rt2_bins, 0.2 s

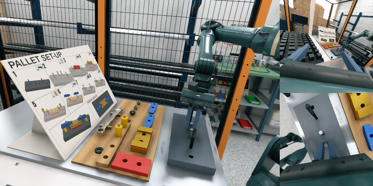R 312 -309 55, 26 21 -94, 64 -77 1, 14. L 439 278 287, 31 -95 -7, -95 -31 3, 110. Base. Camera 751 78 376, -46 -81 -37, -88 46 8

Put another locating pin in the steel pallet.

0 128 128 128 128 128 128 201 128 128 128 128 128 128 0 128 128 128
